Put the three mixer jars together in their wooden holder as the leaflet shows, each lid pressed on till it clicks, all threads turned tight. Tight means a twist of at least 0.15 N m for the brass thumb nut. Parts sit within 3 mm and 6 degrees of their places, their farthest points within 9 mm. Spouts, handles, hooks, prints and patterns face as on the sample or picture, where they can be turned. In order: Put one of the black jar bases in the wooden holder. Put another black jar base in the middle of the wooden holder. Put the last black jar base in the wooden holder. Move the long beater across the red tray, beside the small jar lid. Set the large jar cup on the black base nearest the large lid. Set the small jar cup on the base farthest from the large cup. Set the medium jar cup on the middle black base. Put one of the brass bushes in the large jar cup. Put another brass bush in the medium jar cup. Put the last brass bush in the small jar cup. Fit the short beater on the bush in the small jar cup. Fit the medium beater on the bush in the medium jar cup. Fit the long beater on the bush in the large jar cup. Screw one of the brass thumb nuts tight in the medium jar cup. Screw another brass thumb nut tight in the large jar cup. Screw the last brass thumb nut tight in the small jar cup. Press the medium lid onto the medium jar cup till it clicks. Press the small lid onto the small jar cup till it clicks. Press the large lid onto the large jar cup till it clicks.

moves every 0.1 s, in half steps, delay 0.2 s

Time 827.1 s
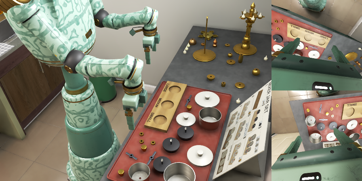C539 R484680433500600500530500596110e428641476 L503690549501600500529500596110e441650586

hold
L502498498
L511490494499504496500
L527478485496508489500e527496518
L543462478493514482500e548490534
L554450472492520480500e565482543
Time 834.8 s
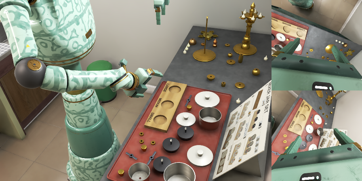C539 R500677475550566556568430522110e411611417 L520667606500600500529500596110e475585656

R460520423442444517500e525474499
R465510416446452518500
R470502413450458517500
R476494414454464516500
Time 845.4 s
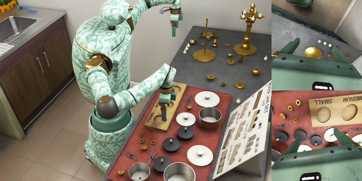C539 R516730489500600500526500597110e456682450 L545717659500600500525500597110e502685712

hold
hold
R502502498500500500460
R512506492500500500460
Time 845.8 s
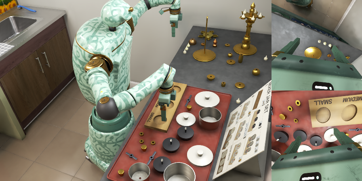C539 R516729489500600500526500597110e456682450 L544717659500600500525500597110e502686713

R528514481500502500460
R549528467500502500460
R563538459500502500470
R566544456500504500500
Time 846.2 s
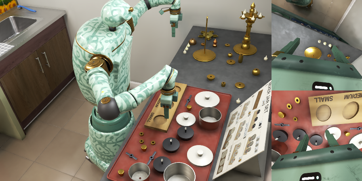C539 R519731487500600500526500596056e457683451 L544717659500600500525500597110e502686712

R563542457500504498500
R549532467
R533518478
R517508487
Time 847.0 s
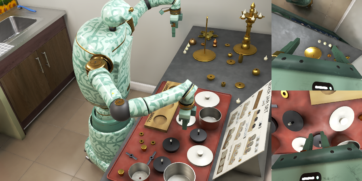C539 R537742475500600500529500596026e468689454 L544717659500600500525500597110e502686712

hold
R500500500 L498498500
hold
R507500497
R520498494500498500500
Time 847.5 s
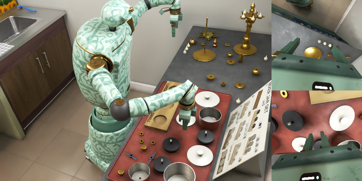C539 R537742475500600500530500596026e468689454 L544717659500600500525500597110e502686712

R541498488500496500500
R565500480500494500500
R576500476
R576498478498496498500
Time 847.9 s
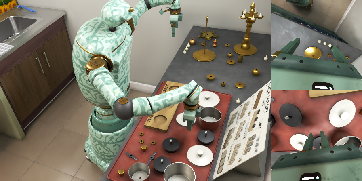C539 R543742474500600501528500596026e471689456 L544717659500600500525500597110e502686712

R561496481498496498500
R543498486
R526498493498498498500
R513498496
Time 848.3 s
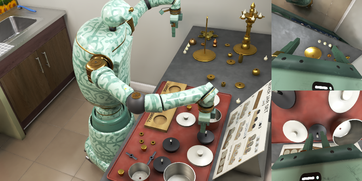C539 R557742469499600501525500597026e484690464 L544717659500600500525500597110e502686712

R505498497
R502500498500500500500
R500500500
hold
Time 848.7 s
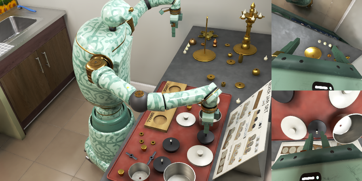C539 R560742468500600500524500597026e487690467 L544717659500600500526500597110e502686712

hold
hold
R498510502
R498522502
R498536502
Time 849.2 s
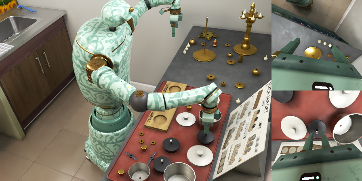C539 R560742468500600500524500597026e488690467 L544717659500600500525500597110e502686712

R498544500
R500538500
R500526500
hold
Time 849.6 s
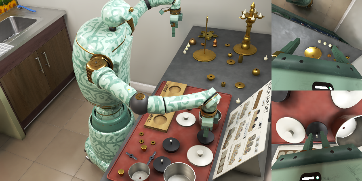C539 R560750468500600500524500597026e487694467 L544717659500600500525500597110e502686712

hold
hold
R498500500500500500474
hold
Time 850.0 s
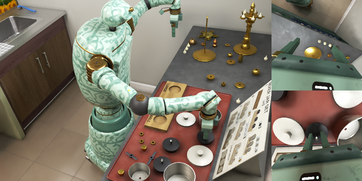C539 R560752468500600500524500597026e487695467 L544717659500600500525500597110e502686712

hold
hold
R500490500
R500472500
R500446502
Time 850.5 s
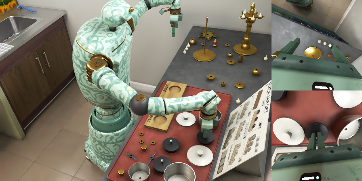C539 R560752468500600500524500597007e487695467 L544717659500600500525500597110e502686712

R497418504
R498402508
R501394516
R501408535
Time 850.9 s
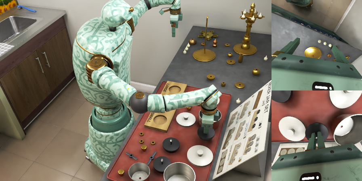C539 R560743469500600500524500597007e487691467 L544717659500600500525500597110e502686712

R501428557
R499452577
R496472595
R492494604
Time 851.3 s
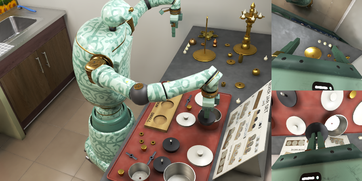C539 R560724475500600500524500597007e489681469 L544717659500600500525500597110e502686712

R490508606
R488516606
R483520607
R478524604
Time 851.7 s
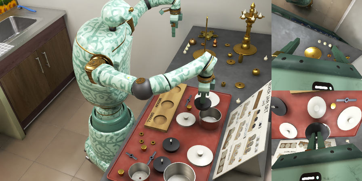C539 R559721496500600500524500597007e492678472 L544717659500600500525500597110e502686712

R474530601
R471534598
R467538597500500500500
R464540593
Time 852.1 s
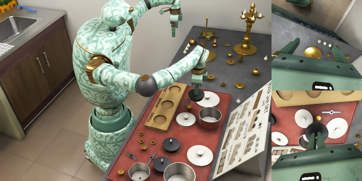C539 R555727518500600500524500597007e496678476 L544717659500600500525500597110e502686712

R460544590
R458544581
R455544575
R460538559
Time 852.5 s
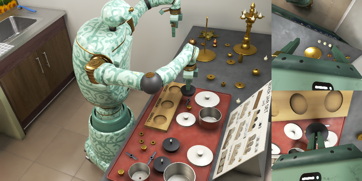C539 R547735537500600500524500597007e501680483 L544717659500600500525500597110e502686712

R470526539
R484514521
R492504509
hold
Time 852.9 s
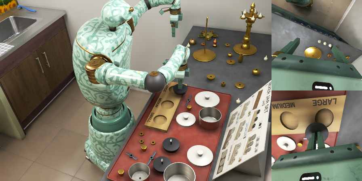C539 R539744550500600500524500597007e504683487 L544717659500600500525500597110e502686712

hold
hold
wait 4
R490500520
R480502539
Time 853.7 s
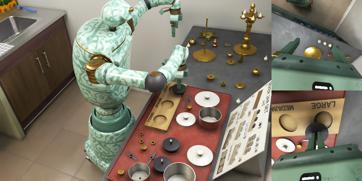C539 R538744551500600500524500597007e504683488 L544717659500600500525500597110e502686712

R475508546
R478512541
R487518524
R495518507
